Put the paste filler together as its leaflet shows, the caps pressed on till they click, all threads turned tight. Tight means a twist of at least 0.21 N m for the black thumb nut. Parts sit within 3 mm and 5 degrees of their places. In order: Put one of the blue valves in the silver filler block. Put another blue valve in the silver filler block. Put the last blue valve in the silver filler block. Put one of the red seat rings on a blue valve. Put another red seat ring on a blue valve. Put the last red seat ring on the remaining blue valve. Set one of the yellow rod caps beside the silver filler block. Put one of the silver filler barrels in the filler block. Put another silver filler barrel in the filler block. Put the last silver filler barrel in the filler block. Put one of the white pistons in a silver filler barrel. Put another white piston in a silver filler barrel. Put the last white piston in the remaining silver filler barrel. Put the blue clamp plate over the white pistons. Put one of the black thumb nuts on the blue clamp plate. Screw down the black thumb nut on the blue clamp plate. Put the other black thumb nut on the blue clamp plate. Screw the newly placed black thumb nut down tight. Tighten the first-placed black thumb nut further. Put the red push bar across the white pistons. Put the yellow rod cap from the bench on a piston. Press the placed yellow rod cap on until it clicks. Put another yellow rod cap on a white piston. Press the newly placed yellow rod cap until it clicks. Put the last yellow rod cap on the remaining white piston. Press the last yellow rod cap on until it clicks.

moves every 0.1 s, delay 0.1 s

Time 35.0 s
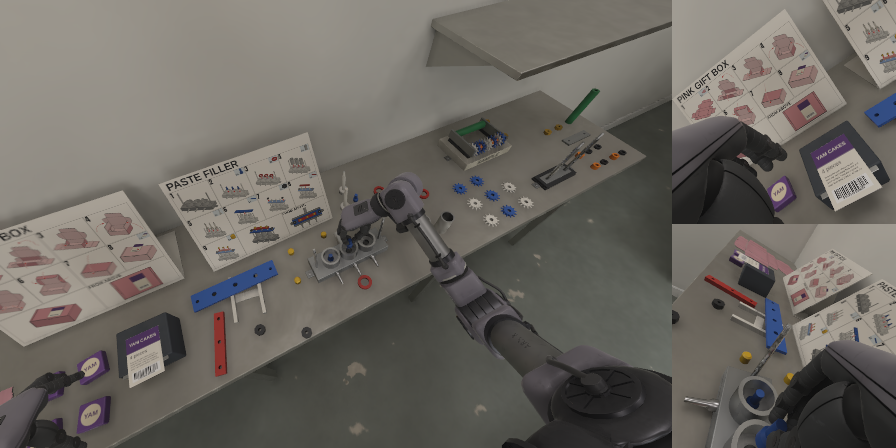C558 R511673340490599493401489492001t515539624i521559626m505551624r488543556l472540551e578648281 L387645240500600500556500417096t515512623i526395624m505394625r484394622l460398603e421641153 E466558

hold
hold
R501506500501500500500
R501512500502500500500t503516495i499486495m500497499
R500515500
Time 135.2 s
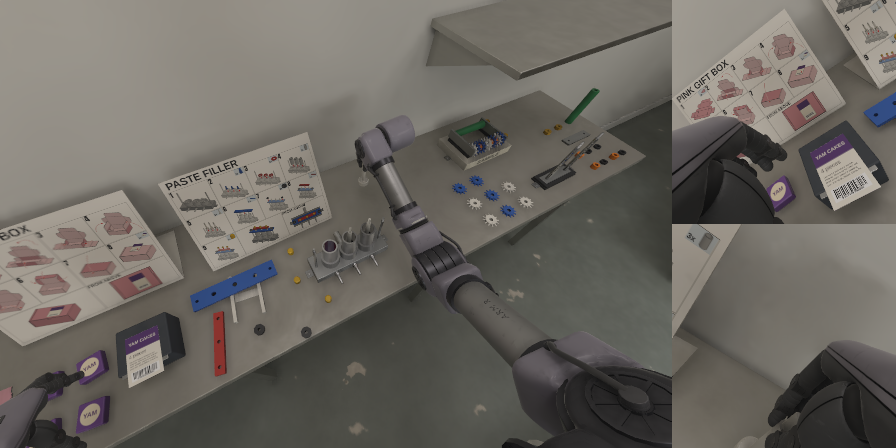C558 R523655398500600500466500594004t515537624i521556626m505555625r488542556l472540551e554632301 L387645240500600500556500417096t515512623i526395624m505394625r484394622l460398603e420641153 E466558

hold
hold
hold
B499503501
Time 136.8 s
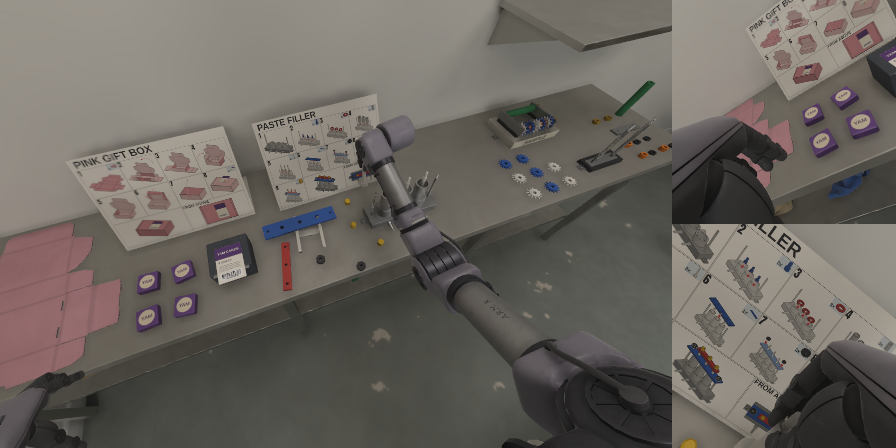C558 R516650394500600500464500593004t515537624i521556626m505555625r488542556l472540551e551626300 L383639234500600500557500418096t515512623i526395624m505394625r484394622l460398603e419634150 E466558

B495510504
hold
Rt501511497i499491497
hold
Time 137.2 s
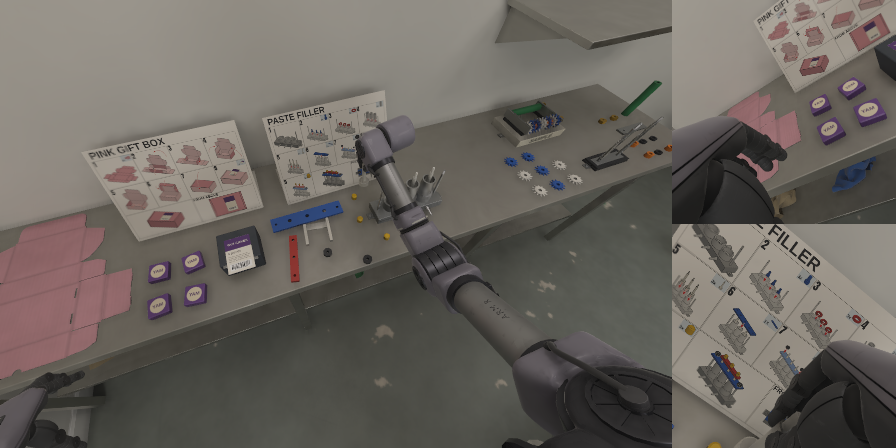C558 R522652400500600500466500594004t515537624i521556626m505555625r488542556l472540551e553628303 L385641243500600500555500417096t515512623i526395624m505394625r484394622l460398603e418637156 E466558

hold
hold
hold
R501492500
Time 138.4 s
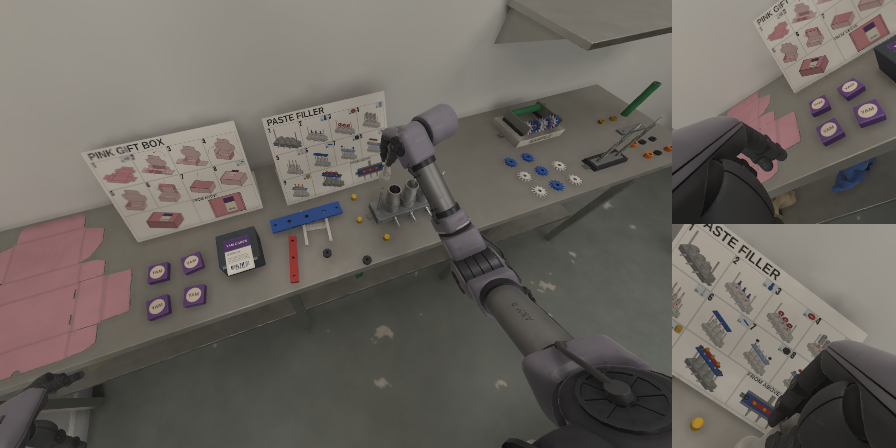C558 R540638389495600503467495594004t515537625i521556626m505555625r488542556l472540551e580630300 L385641243500600500555500417096t515512623i526395624m505394625r484394622l460398603e418637156 E466558

R523507487500500502500
R513510493t503511496i499491496
R505510497
R500506500
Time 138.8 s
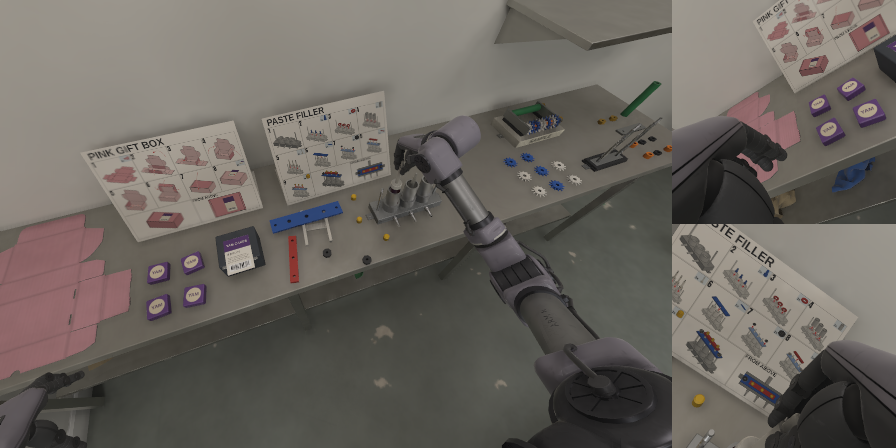C558 R547641385494600503467495594004t515536625i521556625m505555625r488542556l472540551e593629295 L385641243500600500556500417096t515512623i526395624m505394625r484394622l460398603e418637156 E466558

Rt502508498i499494498m500499500
hold
hold
R500501500499500499500m500498499
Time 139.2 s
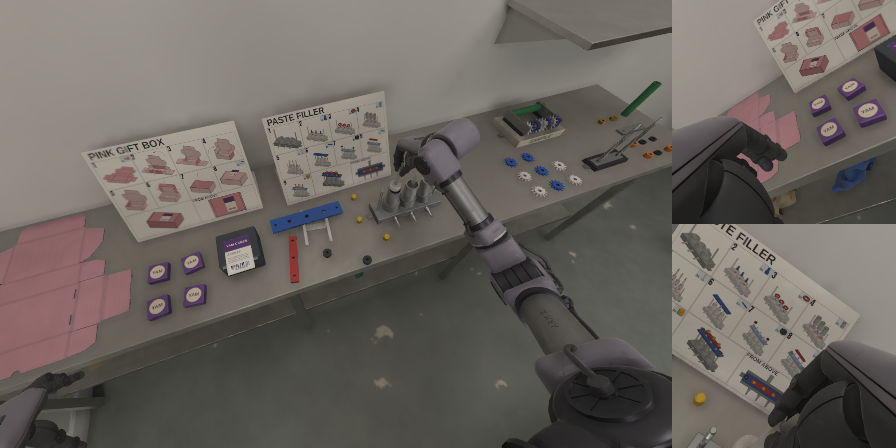C558 R547642386494600503467495594005t516536625i521556626m505556625r488542556l472540551e592629295 L385641243500600500556500417096t515512623i526395624m505394625r484394622l460398603e418637156 E466558

R499503501498500498500
R499505501498500498500
R500506501
R500509500
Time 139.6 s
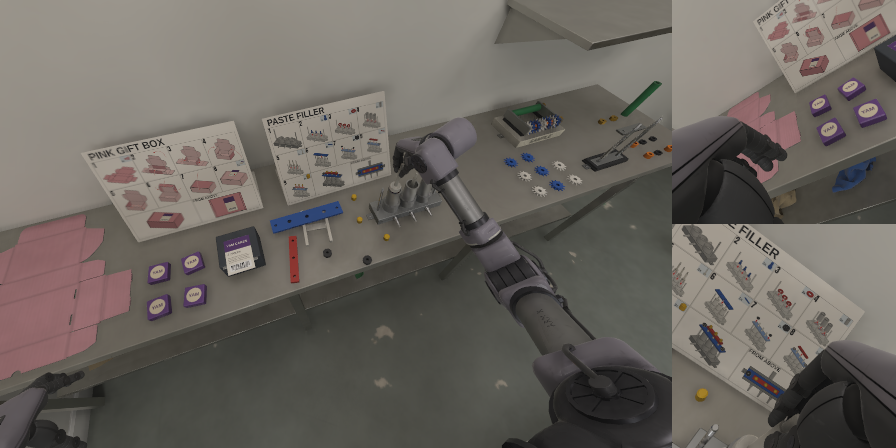C558 R547644386496600501467498594005t516536625i521556626m505555625r488542556l472540551e590630296 L385641243500600500556500417096t515512623i526395624m505394625r484394622l460398603e418637156 E466558

R500513500
R500517500
R500519500
R500519500
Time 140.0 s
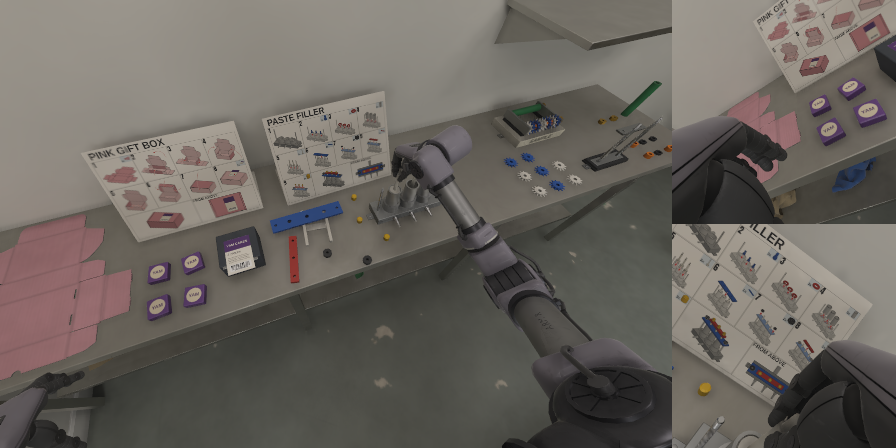C558 R547651386496600501467498594005t516536625i521556626m505555625r488542556l472540551e589632293 L385641243500600500556500417096t515512623i526395624m505394625r484394622l460398603e418637156 E466558

R500518500
R500515500
R500513499
R500509500
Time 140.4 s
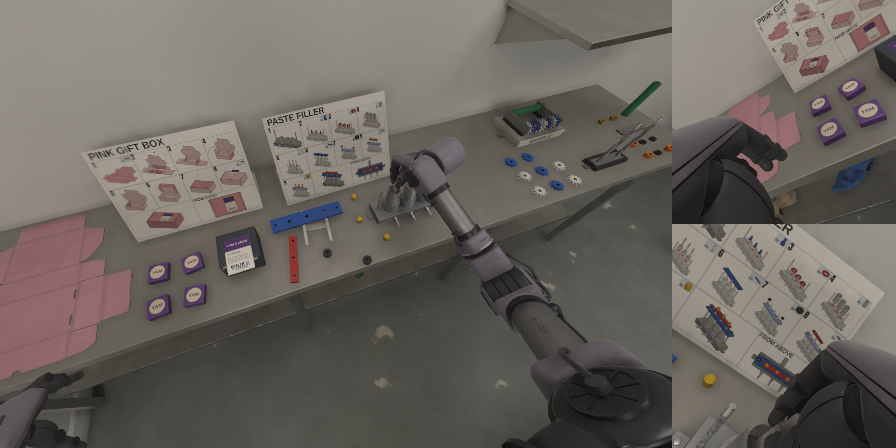C558 R547657386496600501467498594005t516536625i521556626m505555625r488542556l472540551e588634291 L385641243500600500556500417096t515512623i526395624m505394625r484394622l460398603e418637156 E466558

R500506500t500508497
hold
hold
R500500500
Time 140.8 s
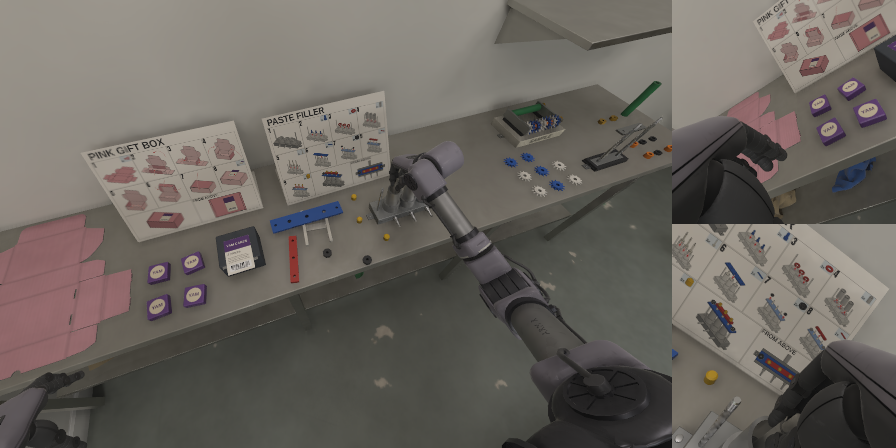C558 R547658386496600501467498594005t515536624i521556626m505555625r488542556l472540551e588635291 L385641243500600500556500417096t515512623i526395624m505394625r484394622l460398603e418637156 E466558

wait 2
Rt501505499i500497499m500499500
Rt500501500i500499500m500499500
Rt500499500i500501500m500501500
hold
Rt500499500i500501500m500502500
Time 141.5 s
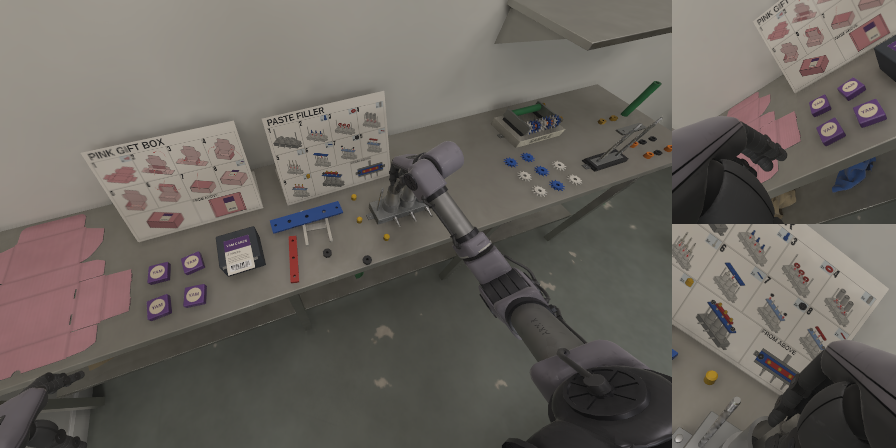C558 R547658386496600501467498594008t514534625i521557626m505557625r488542556l472540551e588635291 L385641243500600500556500417096t515512623i526395624m505394625r484394622l460398603e418637156 E466558

Rt500499500i500501500m500502500
Rt500495500i500505500m500505500
Ri501507500m500506500r500498504l500498504
Ri501505500r500499505l501498505
Rt501499500r500500506l501498506
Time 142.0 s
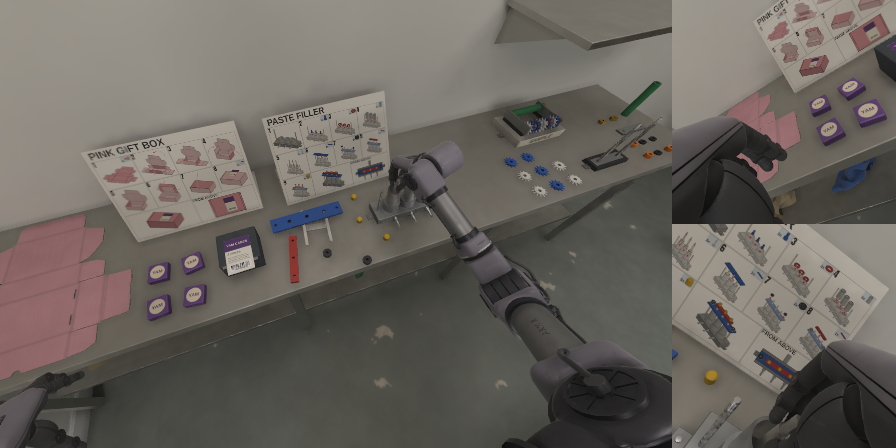C558 R547658386496600501467498594017t514530625i522562626m505562625r488541558l473539553e588635291 L385641243500600500556500417096t515512623i526395624m505394625r484394622l460398603e418637156 E466558

Rr500499506l500499505
Rr500499505
R500496500t500499500i500502500m500502500
R500487500t500495500i501505500m500506500
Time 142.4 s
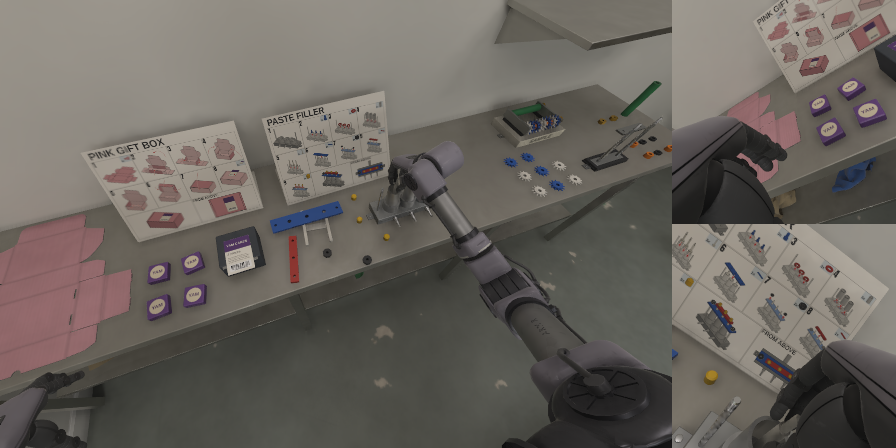C558 R547658386496600501467498594019t515530625i522563626m505563625r489540565l473537559e588635291 L385641243500600500556500417096t515512623i526395624m505394625r484394622l460398603e418637156 E466558

R499476500t500491500i501509500m500509500
R496468500t500489500i501511500m500511500
R482472498t500489500i501511500m500511500
R459487496500500499500t500489500i501511500m500511500
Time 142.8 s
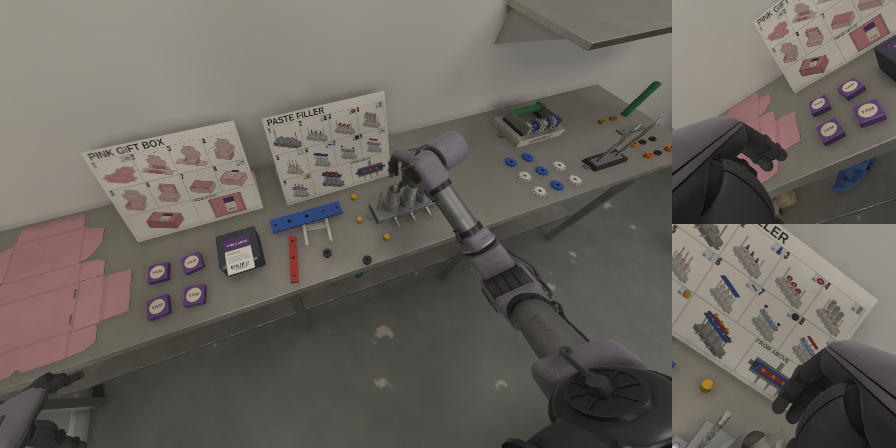C558 R544647385496600501467497594041t515519625i523575626m505575625r489540566l473538559e586633295 L385641243500600500555500417096t515512623i526395624m505394625r484394622l460398603e418637156 E466558

R440503494t500488500i501511500m500511500
R431512492499500499500
R432516492499500498500
R435519493
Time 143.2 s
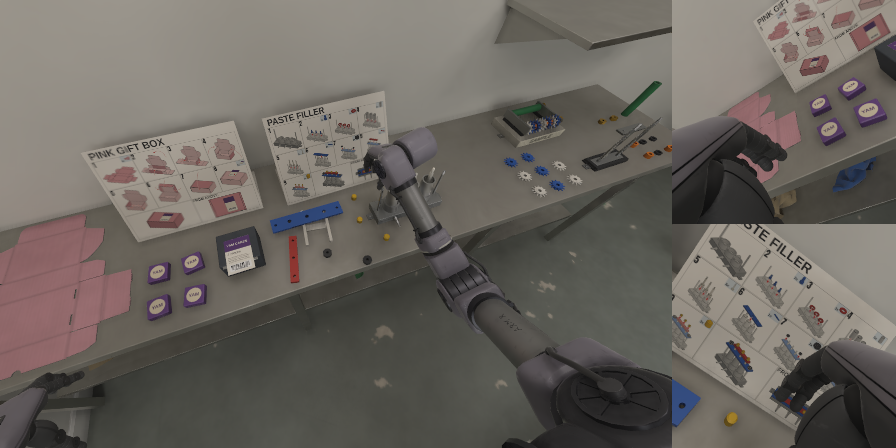C558 R517650383497600500467499595063t515508625i524586626m505586625r489540566l473538559e555638293 L385641243500600500556500417096t515512623i526395624m505394625r484394622l460398603e418637156 E466558

R437523493500499499500
R438527493500499499500
R442531494500500499500
R448533495500500499500
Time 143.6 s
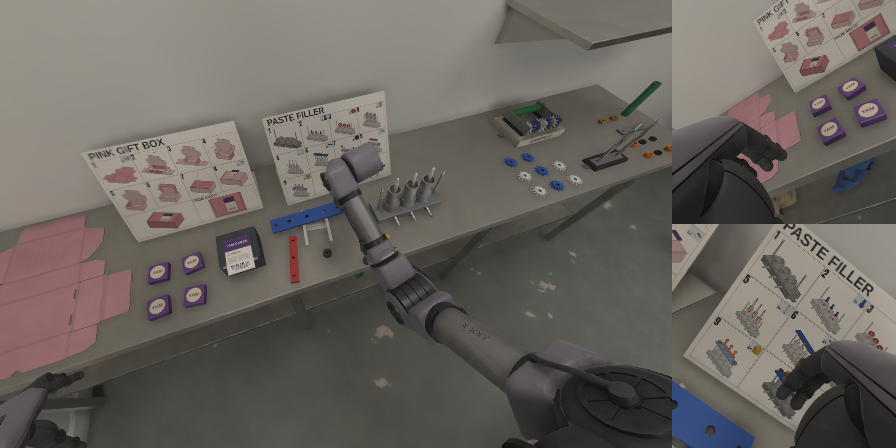C558 R494659380499600500467500594064t515507625i524586626m505586625r489540566l473538559e531636287 L385641243500600500556500417096t515512623i526395624m505394625r484394622l460398603e418637156 E466558

R460534496
R473534497
R484530498
R492525499
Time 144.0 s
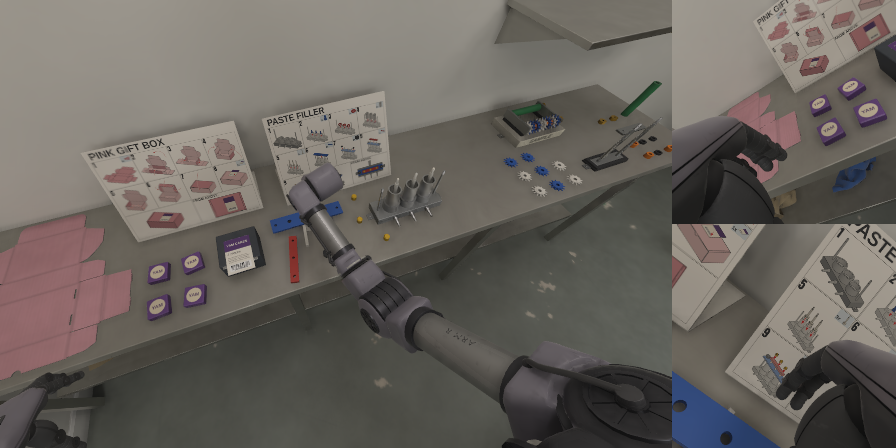C558 R478675379500600499466501594064t515507625i524586626m505586625r489540566l473538559e523633284 L385641243500600500555500417096t515512623i526395624m505394625r484394622l460398603e418637156 E466558

R497517500
R500508500
hold
hold
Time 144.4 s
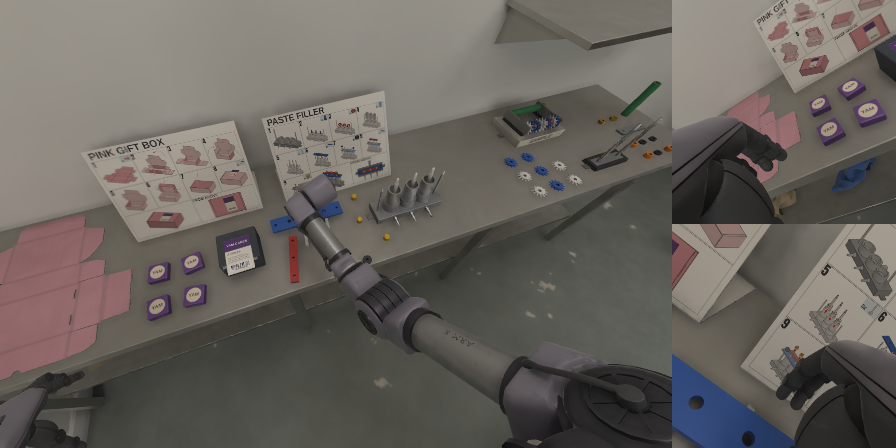C558 R477679379500600500467500594064t515507625i524586626m505586625r489540566l473538559e523634284 L385641243500600500555500417096t515512623i526395624m505394625r484394622l460398603e418637156 E466558

hold
hold
R501508500
R501517501
R502520500
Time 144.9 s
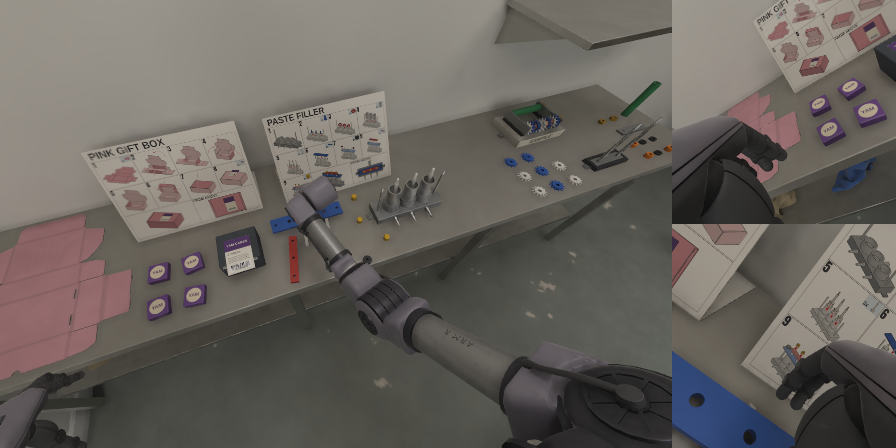C558 R477683379500600499467500594064t515507625i524586626m505586625r489540566l473538559e523634284 L385641243500600500555500417096t515512623i526395624m505394625r484394622l460398603e418637156 E466558

R501517500
R501514500
R500510500
R500505501
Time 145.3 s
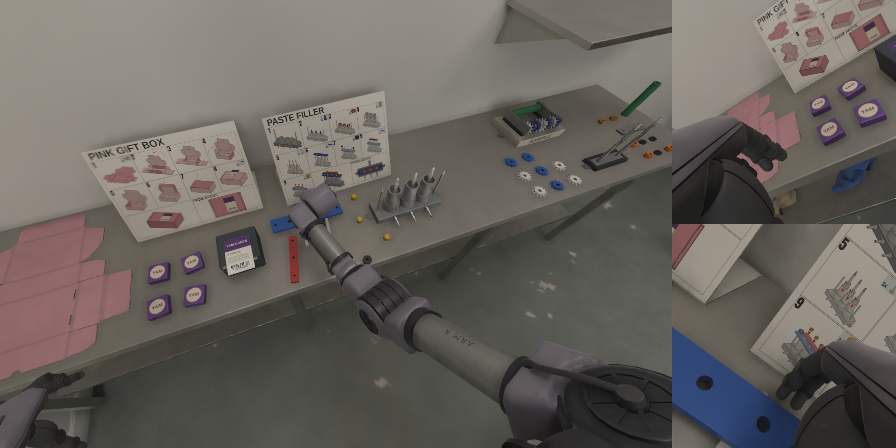C558 R478689379500600500467500594064t515507625i524586626m505586625r489540566l473538559e524634285 L385641243500600500556500417096t515512623i526395624m505394625r484394622l460398603e418637156 E466558

hold
R500500500
Rt500501500m500498500
R500501499500500499500t500505500i500497500m500495500
hold
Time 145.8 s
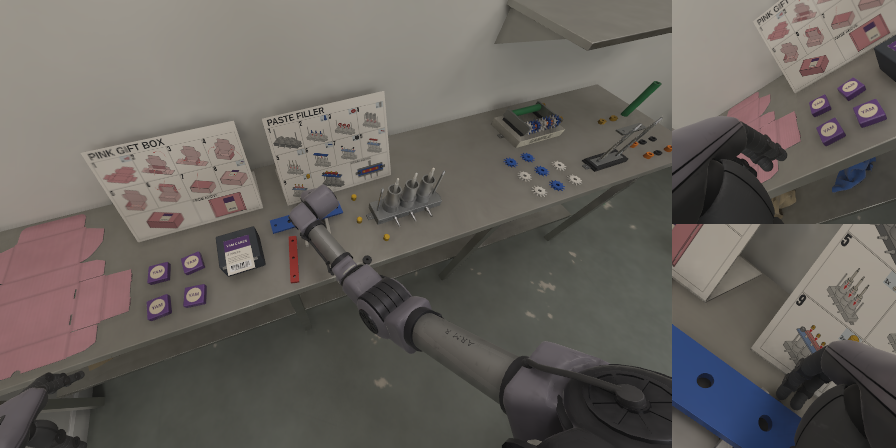C558 R478689379500600500467500594062t515508625i524586626m505584625r489540566l473538559e524634285 L385641243500600500556500417096t515512623i526395624m505394625r484394622l460398603e418637156 E466558

Rm500495500
Rt500503500i500496500m500495500
Rt500504500m500495500
Ri500496500m500495500
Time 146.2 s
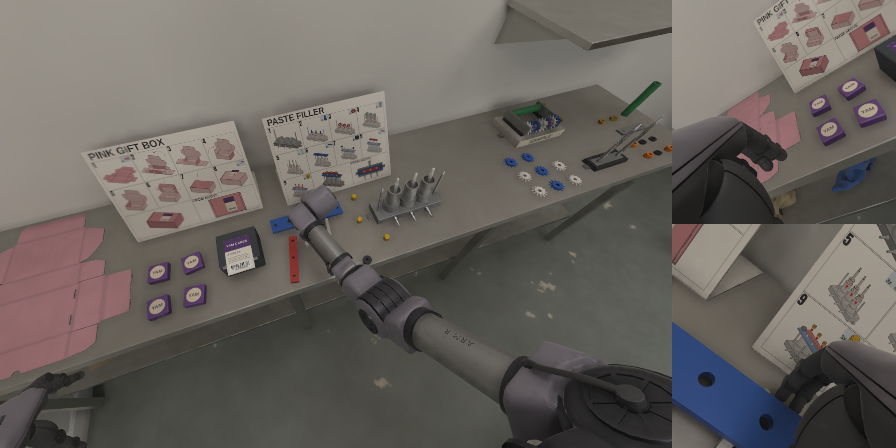C558 R478689379500600500467500594052t515513625i524581626m505578626r489540566l473538559e524634285 L385641243500600500556500417096t515512623i526395624m505394625r484394622l460398603e418637156 E466558

Rt500499500i500495500m500499500
Ri499494500
Ri499494500
R500500500t500502500i500499500m500498500
